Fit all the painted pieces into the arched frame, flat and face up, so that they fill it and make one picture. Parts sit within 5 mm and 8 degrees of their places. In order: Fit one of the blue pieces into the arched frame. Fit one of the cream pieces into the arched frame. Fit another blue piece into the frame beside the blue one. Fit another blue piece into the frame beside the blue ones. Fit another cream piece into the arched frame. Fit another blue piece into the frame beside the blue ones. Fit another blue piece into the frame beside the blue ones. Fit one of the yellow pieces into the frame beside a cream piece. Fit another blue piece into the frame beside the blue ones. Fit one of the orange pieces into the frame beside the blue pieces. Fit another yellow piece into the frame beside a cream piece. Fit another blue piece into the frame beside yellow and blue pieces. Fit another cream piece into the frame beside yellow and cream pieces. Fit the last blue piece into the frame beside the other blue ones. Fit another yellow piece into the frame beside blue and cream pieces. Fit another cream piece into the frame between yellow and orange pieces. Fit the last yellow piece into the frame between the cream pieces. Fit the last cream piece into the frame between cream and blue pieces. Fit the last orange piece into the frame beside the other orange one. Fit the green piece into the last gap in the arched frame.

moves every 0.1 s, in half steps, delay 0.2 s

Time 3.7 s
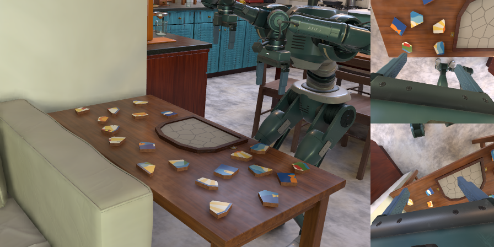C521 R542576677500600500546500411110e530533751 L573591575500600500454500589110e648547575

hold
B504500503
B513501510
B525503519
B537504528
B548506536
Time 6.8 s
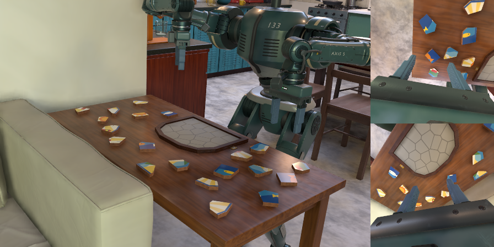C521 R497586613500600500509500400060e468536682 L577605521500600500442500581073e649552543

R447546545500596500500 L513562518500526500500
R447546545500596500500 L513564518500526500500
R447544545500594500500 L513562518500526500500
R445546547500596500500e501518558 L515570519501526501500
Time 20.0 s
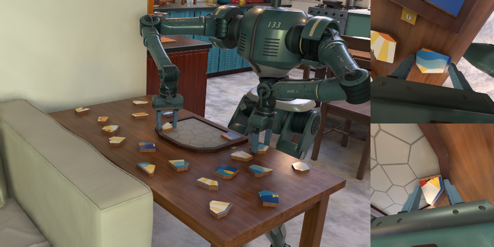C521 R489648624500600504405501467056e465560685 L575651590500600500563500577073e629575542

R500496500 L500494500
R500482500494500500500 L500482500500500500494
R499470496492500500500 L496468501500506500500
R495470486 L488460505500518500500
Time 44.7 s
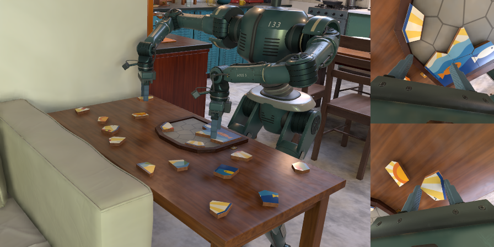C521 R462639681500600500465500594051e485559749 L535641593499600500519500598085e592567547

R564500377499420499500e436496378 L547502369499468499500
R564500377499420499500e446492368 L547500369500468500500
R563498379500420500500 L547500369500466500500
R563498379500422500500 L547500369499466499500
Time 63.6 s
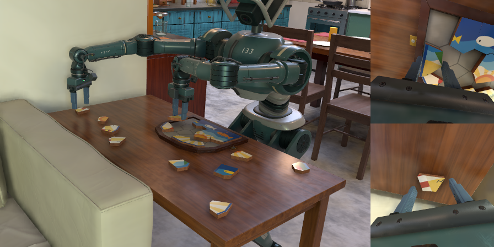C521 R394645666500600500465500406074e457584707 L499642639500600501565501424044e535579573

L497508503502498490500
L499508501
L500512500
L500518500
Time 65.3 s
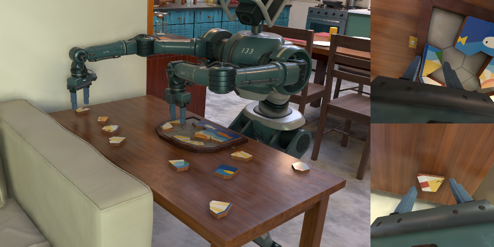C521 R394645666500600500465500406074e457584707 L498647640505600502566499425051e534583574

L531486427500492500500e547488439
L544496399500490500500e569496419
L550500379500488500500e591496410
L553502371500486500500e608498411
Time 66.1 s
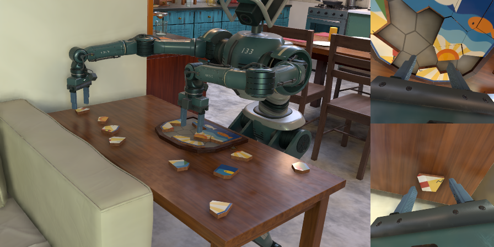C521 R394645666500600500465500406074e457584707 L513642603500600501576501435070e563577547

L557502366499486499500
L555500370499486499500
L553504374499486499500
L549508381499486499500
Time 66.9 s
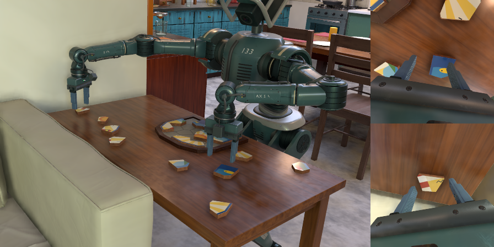C521 R394645666500600500465500406074e457584707 L537644548500600501587500451070e611581538

L503506489497498500500
hold
hold
L497504503
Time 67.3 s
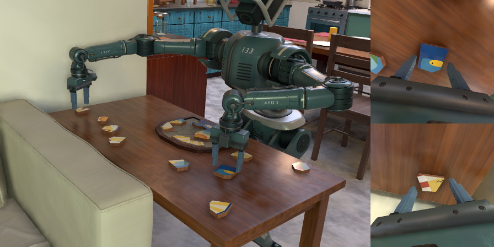C521 R394645666500600500465500406074e457584707 L540647540500600501588500453070e615582539

L498508504500498500496
L498512504
L500512503
L499510501
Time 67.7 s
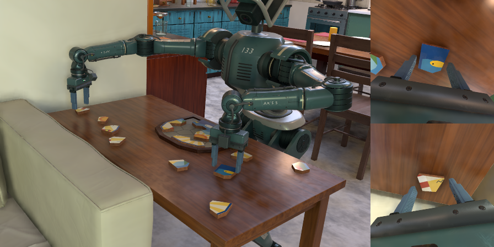C521 R394645666500600500465500406074e457584707 L540648541500600500589500454067e614582538

L500506500
L500504500
hold
hold
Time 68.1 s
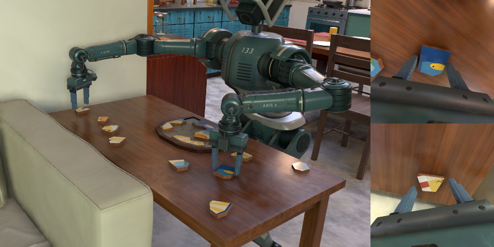C521 R394645666500600500465500406074e457584707 L540650541500600501589500454066e614582538

hold
L500498500500500500487
hold
hold
hold
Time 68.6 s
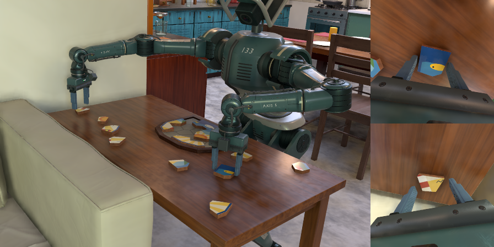C521 R394645666500600500465500406074e457584707 L540650541500600501589500454063e614583538

L499492499
L499478499499500501494
L498468510
L494462527500502500500
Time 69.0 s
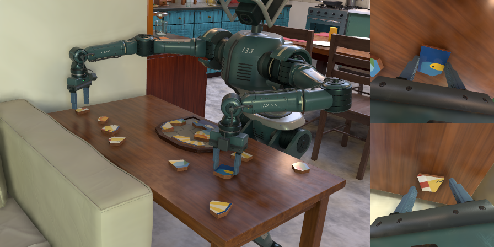C521 R394645666500600500465500406074e457584707 L540649541500600501589500454058e614582538

L487462552501506499500
L479466581500508500500
L473478605500510500500e449484495
L471490617500512500500e429482496
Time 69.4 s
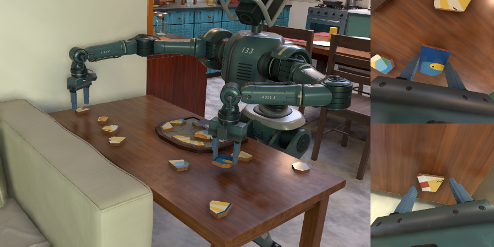C521 R394645666500600500465500406074e457584707 L538642547500600500588500453058e613581538

L468496623500514500500e415488498
L469498624501514499500e402490505
L469500624503512500500e390492515
L468500626501512501500e383492525
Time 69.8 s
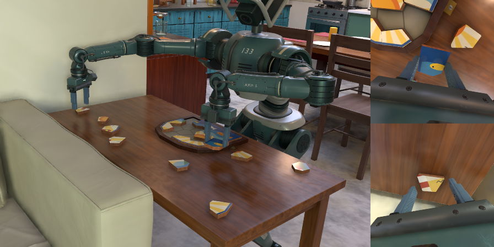C521 R394645666500600500465500406074e457584707 L531639572500600499583500445058e598577537

L466500627501512501500e378492537
L468500626503512500500e380496549
L469498624501514499500e382494560
L469498624500514500500e386494573
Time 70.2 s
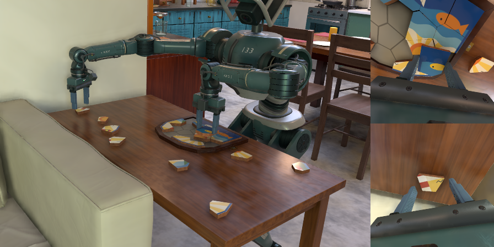C521 R394645666500600500465500406074e457584707 L524639600500600500578500437058e572575543

L468500623501512501500e397498582
L468504617503512500500
L472510606503510500500
L479516584501508501500
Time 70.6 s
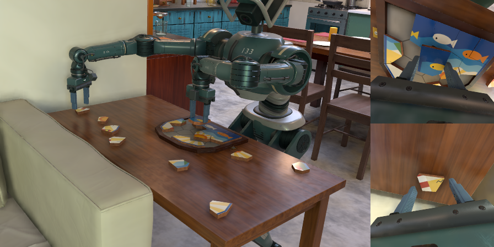C521 R394645666500600500465500406074e457584707 L517639627500600499571500430058e547574559

L486518559501506501500
L491516535500504500500
L495510515500502500500
L497504506
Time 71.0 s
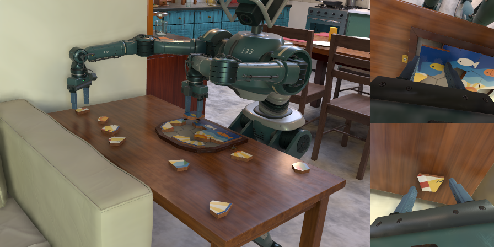C521 R394645666500600500465500406074e457584707 L512642647500600500567500425058e534577575

hold
hold
hold
hold
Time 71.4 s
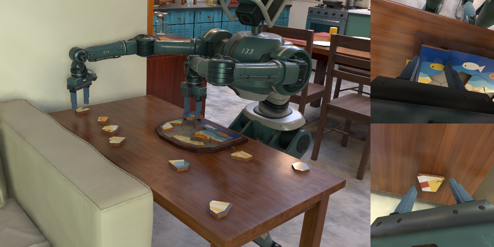C521 R394645666500600500465500406074e457584707 L512643649500600500566500425058e532578577

R500508500 L500504500
R500514500501498501496 L501510501
R501520499 L501516501
R500520500 L501516501
R500516500 L499510501
R500512500 L499504501
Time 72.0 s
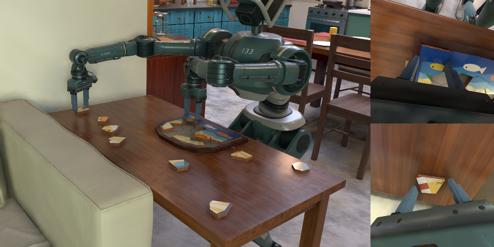C521 R394648666500600501466500406070e457585707 L512645649500600500566500425058e532579578

R500506500
hold
hold
hold
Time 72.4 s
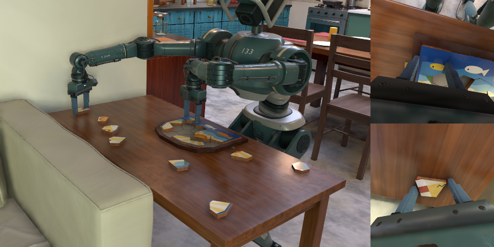C521 R394651666500600501466500406070e457586707 L512647649500600500566500425058e532580578

R500500500500500500488 L499500501500500500510
L499500501500500500507
hold
hold
hold
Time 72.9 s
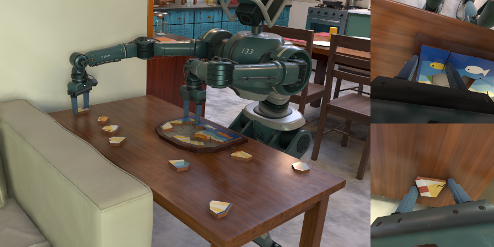C521 R394651666500600501466500406070e457586707 L511647649500600500566500425065e532580578

hold
R500500500500500500495
hold
R500492500 L501492499
R500478500499500499500 L501478499
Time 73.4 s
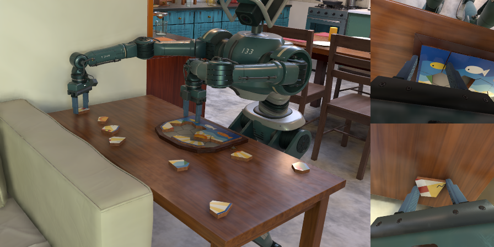C521 R394651666500600501466500406061e457586707 L511647650500600500566500425065e532580578

R510466496497506500500 L499472490
R529460490500516500500 L497478473500496500500
R556462482500532500500 L496486447500490500517
R584470470499548499500e506472557 L493494420500486500500e543490437
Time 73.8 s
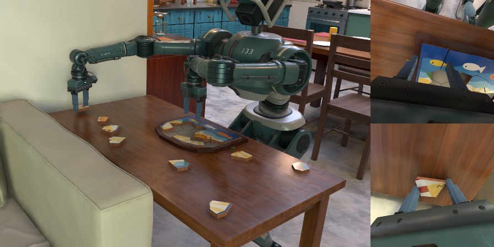C521 R395647666500600500464500407061e457584708 L511643649500600500566500425065e532578577

R604478463499560499500 L490500399500482500500e556494428
R620486457500570497500 L488502385500480500500e569498421
R630492456500576497500 L485502376500478500500e575500427
R633496453499576499500 L485500373499478499500
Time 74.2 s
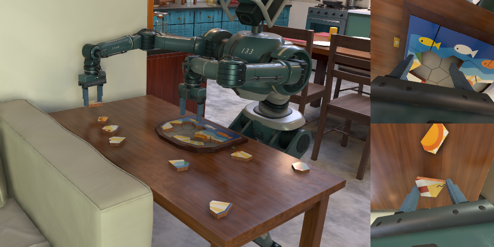C521 R412640660499600500435499424061e458579720 L510641632500600500573500432082e541576564

R634500452499578499500 L488500373499478499500
R634502452500580497500 L487502372500478500500
R639500451500580497500 L486502368500476500500
R642500448499582499500e496484450 L486502368497476500500e560500471
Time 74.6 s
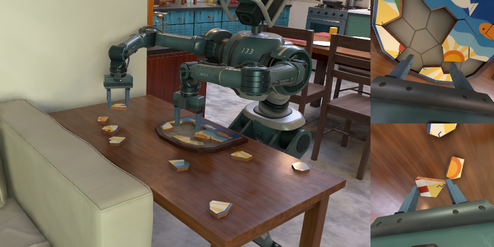C521 R440639650499600499404499472061e458577723 L507641604500600501584500445082e558577550

R639500451499580499500 L486502370497478500500e551496479
R633504453500578497500 L485502373500478500500
R624508456500574497500 L486506380500478500500
R604514463499560499500 L489514405499482501500
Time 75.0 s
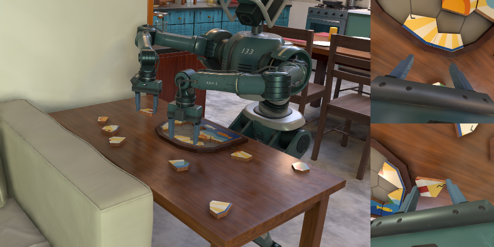C521 R471639639499600499405500532061e457574713 L504642575500600501592500461082e572578543

R577518471499546499500 L492520429499488501500
R549518483499530499500 L494520454499492499500
R526516490500516500500 L497514476
R510508496500508500500 L498506491499498501500
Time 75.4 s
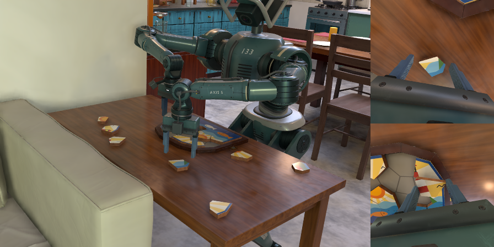C521 R494641631500600500430500571061e458573697 L502644553500600501596500474082e576580541

hold
R500500500
R500500500 L500500500
hold
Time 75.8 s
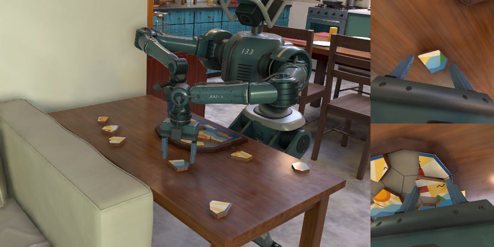C521 R497643630500600500435500576061e459574694 L502646549500600501597500476082e576582541

R501506499 L500506500
R501512499500498500500 L500510503500500500496
R501516499 L500514503
R500516500 L499514501
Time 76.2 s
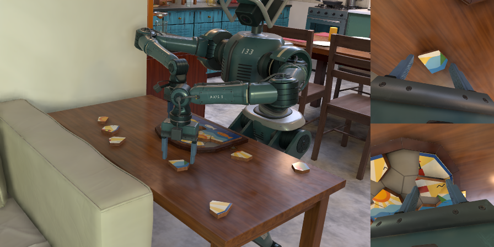C521 R497644630500600499435500576061e459575694 L502647549500600500597500476082e576582541

R497510503 L500512500
R497504503 L500508500
R499502501
hold
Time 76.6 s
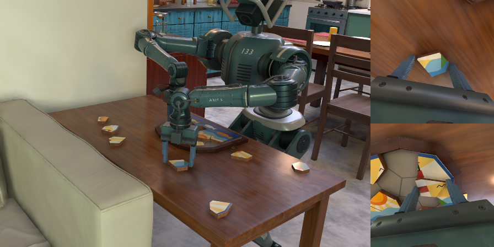C521 R497647630500600499435500576061e458576693 L502650550500600500597500476078e576583541

R499500501
hold
R500500500500500500510 L500500500500500500487
R500500500500500500508
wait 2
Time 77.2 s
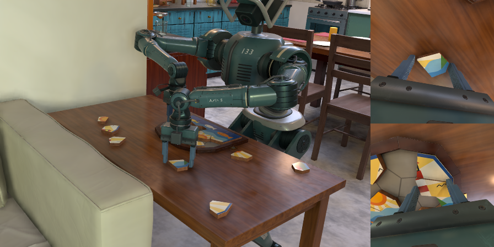C521 R497647630500600500435500576067e458576694 L502650550500600500597500476072e576583541

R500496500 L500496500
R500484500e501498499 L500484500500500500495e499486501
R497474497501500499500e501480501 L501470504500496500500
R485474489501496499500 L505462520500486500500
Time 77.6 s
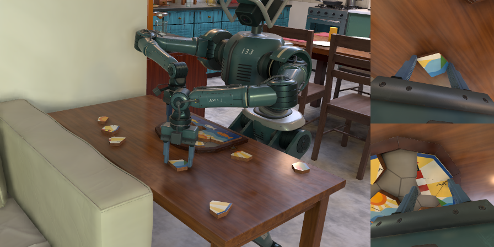C521 R497647630500600500435500576069e458576694 L502650550500600500597500476068e576583541

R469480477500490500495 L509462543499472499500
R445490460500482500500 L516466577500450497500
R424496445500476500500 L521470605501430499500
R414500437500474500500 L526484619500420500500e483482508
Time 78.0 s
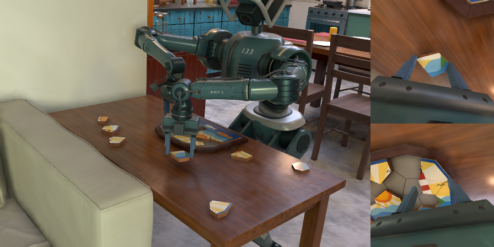C521 R493642628500600500432500573067e459573694 L503643554500600500599500487068e576579541

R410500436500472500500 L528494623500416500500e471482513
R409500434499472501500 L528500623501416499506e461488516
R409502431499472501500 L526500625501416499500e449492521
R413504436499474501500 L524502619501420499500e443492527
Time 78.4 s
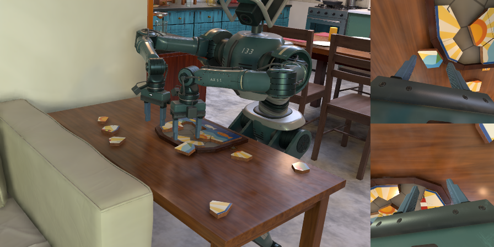C521 R475641615501600501419500559064e460575688 L508638580500600499590501543068e573575543

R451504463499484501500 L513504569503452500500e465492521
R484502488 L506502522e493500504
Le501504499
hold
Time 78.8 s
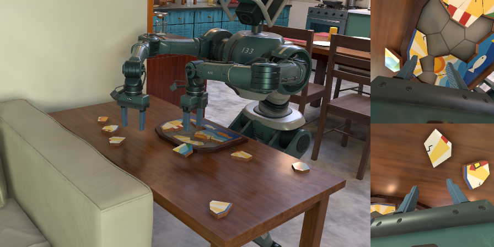C521 R459642603501600500410501544064e463578677 L512639602500600500557500582065e563573548

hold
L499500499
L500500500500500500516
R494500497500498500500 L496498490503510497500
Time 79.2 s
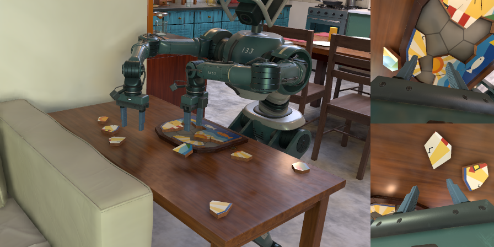C521 R459642602500600500410500544064e463578677 L513639602500600500556500583065e563573547

R488500492500496500500 L491496475506522495500
R478500482500494500500 L484498452512542492500
R469500474500490500500 L477500432520564490500
R462504470501488501500 L473506419526574490500
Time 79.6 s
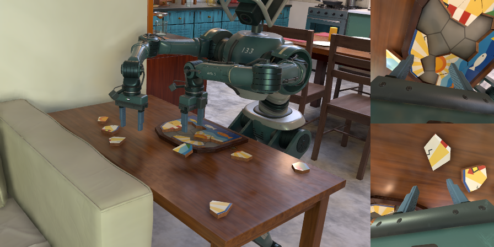C521 R457642602500600500409500542064e464578677 L512638600502600503562497578081e564574546

R460506471501488501500 L472514418530576492500
R466512474500488500500 L475518428529566496500
R473518479500490500500 L480520442523554498500
R481520485500494500500 L485518460516538499500e487510506
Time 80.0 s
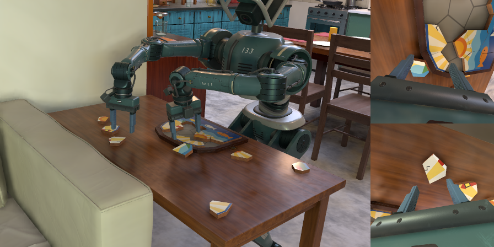C521 R450642595500600501406500535064e468580668 L506640583515597518591480535081e567581544

R488516492499496501500 L491516478511522501500
R494508497 L495508488504512502500
R499502499
hold
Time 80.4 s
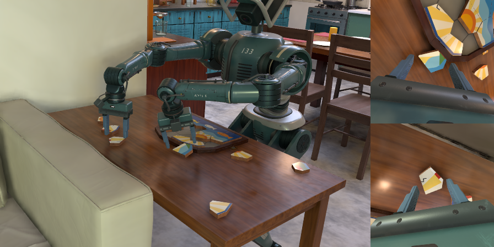C521 R445646592500600500404500529064e472584662 L503644574522594526597476503081e565584546

hold
L503506503
L505512506500500500496
L505516506
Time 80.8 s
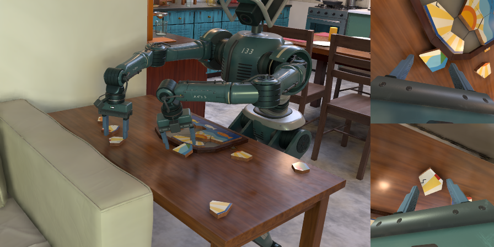C521 R445647592500600500404500529064e472584662 L503644573522594525597477501081e564585546

L507518505
L506516503
L503510503
hold
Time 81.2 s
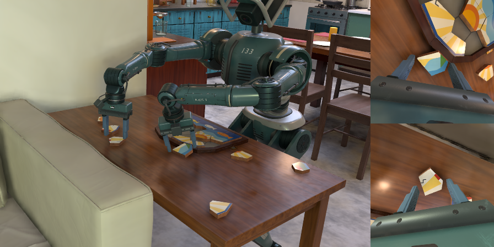C521 R445647592500600500404500529064e472584662 L504648575523594525597476501077e565586545

L500502500
hold
hold
L500500500500498500488
hold
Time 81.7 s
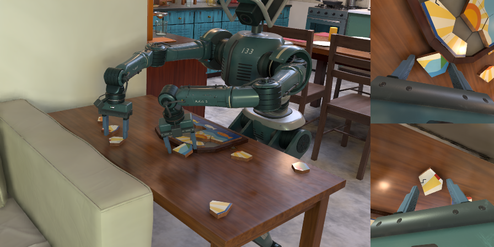C521 R445646592500600500404500529064e472584662 L505649575522594525597477501077e565587545

hold
hold
L500498500500500500495
L499486499496500504500
L499472501490498507500
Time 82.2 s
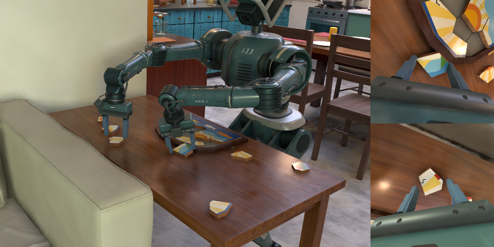C521 R445646592500600500404500529064e472584662 L505649575522594526597477502069e565587545

L501464513484486509500
L506462530478472512500
L513466556474450510500
L520472579474432507500e497464503
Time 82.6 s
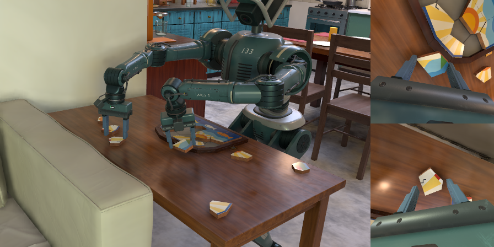C521 R445646592500600500404500529064e472584662 L504645575518596521598480505068e567583544

L524478592481422506500e479462513
L526482598486418505500
L527498599490416504500
L529518603494412503500
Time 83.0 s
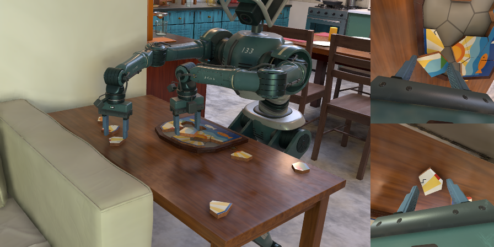C521 R445646592500600500404500529064e472584662 L508637592504600505584493554068e567576545

L526526592497422500500
L523526576500436500500
L516520553500454500500e466502525
L510516532501472499500e479502516
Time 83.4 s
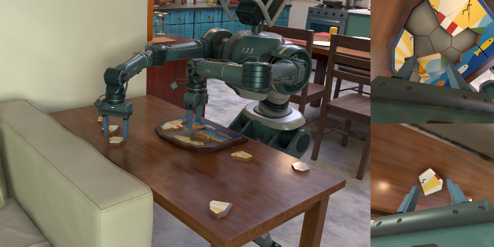C521 R445647592500600500404500529064e472584662 L514640614501600500537500593068e555574552

L503510516501488499500e491502505
L501504504501496501500
hold
hold
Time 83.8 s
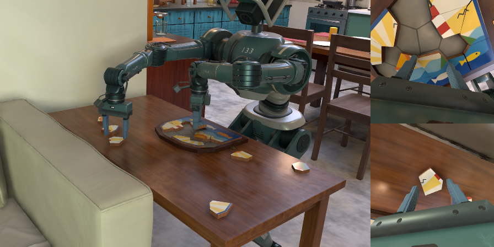C521 R445646592500600500404500529064e472584662 L516643622501600500514500599068e550574556

hold
R499506499 L499504501
R499510499500500500497 L499510501
R499514499 L500516500
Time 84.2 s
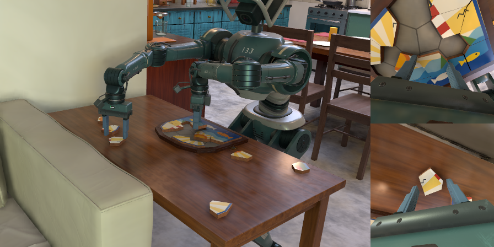C521 R445647592500600500404500529064e472584662 L516643622500600501514500599068e550574556

R499514499 L500516500
R500514500 L503510500
R500510500 L506504500
hold
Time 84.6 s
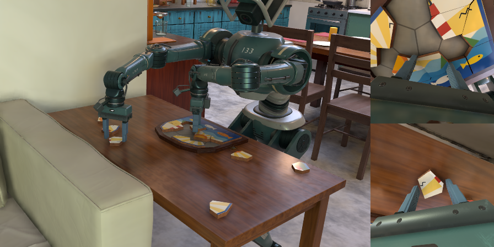C521 R445650591500600500404500529061e473586661 L516647622500600500514500599068e550576556

hold
hold
R500500500500500500487 L500498500500500500510
L500498500500500500508
L500500500
